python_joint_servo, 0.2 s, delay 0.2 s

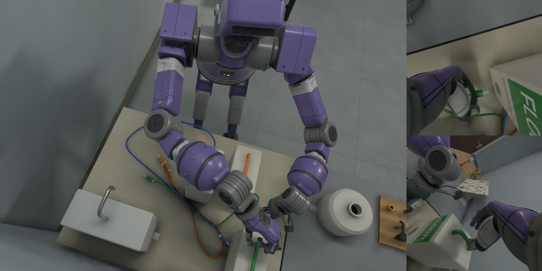R joints 110 3 -62 65 61 -58 -32, 672 131 1044, 54 0 -84, 18 98 11, 31, tips 15 24 124, 24 70 125, 6 70 125, -10 40 66. L joints 72 37 -40 86 66 -86 129, 573 146 826, 18 -83 -54, 4 -54 84, 2, tips 16 -34 106, 19 -57 108, 6 -45 63, -10 -44 56. Torso joints 393. Base. Camera 718 -67 1840, -41 0 -91, -12 99 5
right.servo_j([1.916, 0.059, -1.090, 1.138, 1.066, -1.005, -0.558])
right.gripper.move(0.031)
right.move_thumb(0.015, 0.024, 0.124)
right.move_index(0.024, 0.070, 0.125)
right.move_middle(0.006, 0.070, 0.125)
right.move_ring(-0.010, 0.040, 0.066)
left.servo_j([1.256, 0.644, -0.697, 1.501, 1.150, -1.496, 2.244])
left.gripper.move(0.002)
left.move_thumb(0.016, -0.034, 0.106)
left.move_index(0.019, -0.057, 0.108)
left.move_middle(0.006, -0.045, 0.063)
left.move_ring(-0.010, -0.044, 0.056)
torso.move(0.393)
base.move(0.000, 0.000, 0.000)

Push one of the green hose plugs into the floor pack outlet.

right.servo_j([1.878, 0.024, -1.091, 1.021, 1.078, -0.932, -0.654])
right.move_thumb(0.015, 0.023, 0.125)
left.servo_j([1.256, 0.644, -0.698, 1.502, 1.149, -1.495, 2.246])
left.gripper.move(0.000)
left.move_thumb(0.020, -0.055, 0.093)
left.move_index(0.023, -0.038, 0.095)
left.move_middle(0.006, -0.045, 0.062)
